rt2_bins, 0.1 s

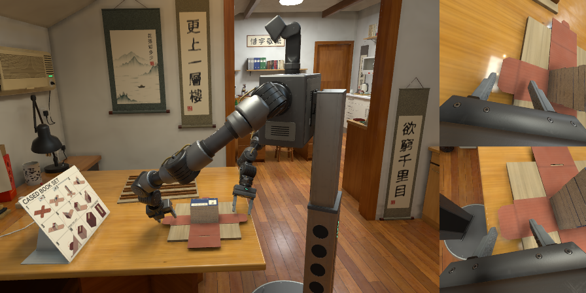R 265 29 38, -9 61 -79, 85 46 26, 68. L 561 241 38, 9 -61 -79, -85 -46 26, 68. Base. Camera -242 1252 706, 44 -86 -25, -89 -45 -2

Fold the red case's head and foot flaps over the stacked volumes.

0 131 130 126 128 128 128 97 125 127 127 128 128 128 97 128 128 128
